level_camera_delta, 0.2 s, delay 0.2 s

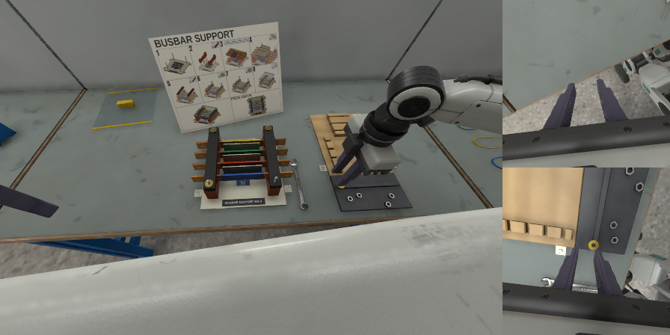R 247 425 238, 0 100 0, 5 0 -100, 30. L -420 329 115, 0 100 0, 97 0 -26, 41. Base. Camera 469, 0 85 53, 100 0 0

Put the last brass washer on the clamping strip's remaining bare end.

R516511488499500500500 L500500500500500500500 B500500500
